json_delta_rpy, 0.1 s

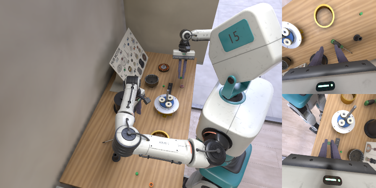R 397 -260 159, -19 36 -92, 89 46 0, 14. L 459 150 161, 0 0 -100, -5 100 0, 48. Base. Camera 54 625 1052, 40 -52 -75, -82 -57 -4

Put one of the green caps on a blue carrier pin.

{"right": {"position": {"x": -0.6, "y": 21.6, "z": 8.0}, "rotation": {"roll": 0.2, "pitch": 0.0, "yaw": -3.0}, "grip": 0.00}}
